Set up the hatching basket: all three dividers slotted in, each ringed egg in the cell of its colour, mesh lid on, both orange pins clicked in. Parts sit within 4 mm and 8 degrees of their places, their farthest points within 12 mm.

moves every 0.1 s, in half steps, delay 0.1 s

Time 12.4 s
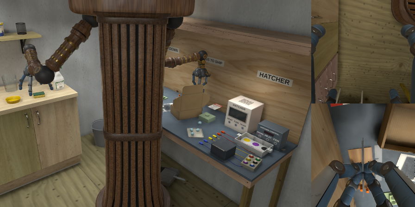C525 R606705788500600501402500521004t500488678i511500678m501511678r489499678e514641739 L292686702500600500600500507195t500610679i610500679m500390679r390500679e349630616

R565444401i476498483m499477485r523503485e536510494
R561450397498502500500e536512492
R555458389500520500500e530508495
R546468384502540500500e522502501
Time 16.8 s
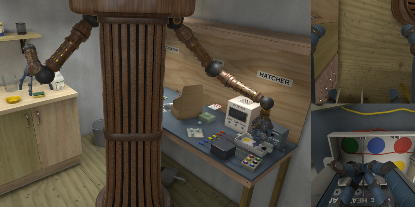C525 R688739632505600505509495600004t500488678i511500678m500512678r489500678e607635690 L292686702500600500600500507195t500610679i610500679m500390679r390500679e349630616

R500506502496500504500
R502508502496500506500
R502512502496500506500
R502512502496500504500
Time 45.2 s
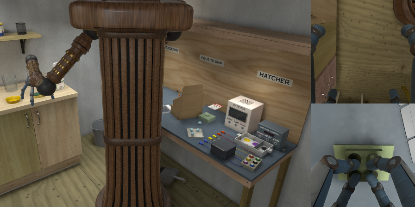C525 R494745847500600500402500519023t500478677i521500676m500521676r479500676e481630753 L292704702500600500600500507195t500610679i610500679m500390679r390500679e349648616

R502518498t500498501i504500502m500504502r496500502
R502510496t500498501
Ri503500502m500504502r496500502
hold
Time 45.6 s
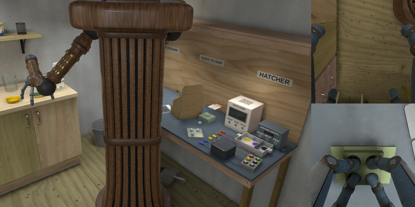C525 R494748847500600500402500519028t500476678i524500678m500524678r476500678e484631754 L291705702500600500600500507195t500610679i610500679m500390679r390500679e349648616

Rt500499501i502500501m500502501r498500501
R504500498r500500501
R516498491500498500500r501500500
R527498483500494500500
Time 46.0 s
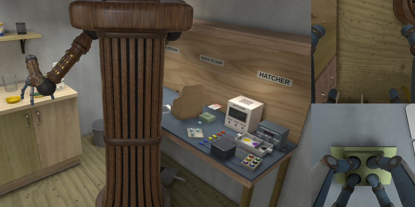C525 R494748847500600500402500518032t500474679i526500679m500526679r474500680e484632754 L291705702500600500600500507195t500610679i610500679m500390679r390500679e349648616

R537498478500494500500t500501500i499500500r501500499
R539498476500494500500m500499500e489504489
R541500476500492500500e491504486
R539498476500492500500i499500499e493506488
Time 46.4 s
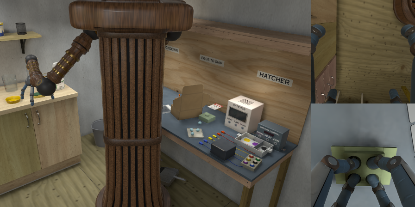C525 R501748843500600500401500514031t500475679i526500680m500526680r475500679e481633751 L292704702500600500600500507195t500610679i610500679m500390679r390500679e349648616

R541500476500492498500m500498499e496508490
R541500476500492498500
R539500476500494500500
R541500476500494500500
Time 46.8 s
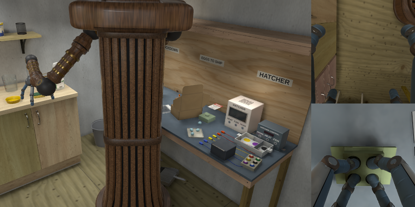C525 R510748838500600501400500507031t500475679i525500679m500526679r475500679e479635748 L291705702500600500600500507195t500610679i610500679m500390679r390500679e349648616

R541498476500492500500
R539498476500492500500
R537500478500494500500
R531500482500494500500t500500499m500498499e504504500
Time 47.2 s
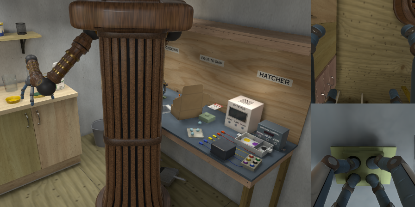C525 R518748833500600501400500502031t500475679i525500679m500525679r475500679e479638745 L292704702500600500600500507195t500610679i610500679m500390679r390500679e349648616

R519500489
hold
hold
R502498498
R502494498
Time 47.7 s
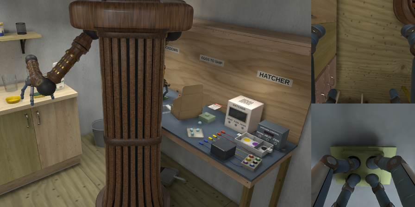C525 R521748832500600501400500500030t500475679i525500679m500525679r475500679e479638745 L291705702500600500600500507195t500610679i610500679m500390679r390500679e349648616

R502470498i499500500m501498499
R504446498m500499500
R514440495500502498500m500501500e478480501
R528450493e486484503
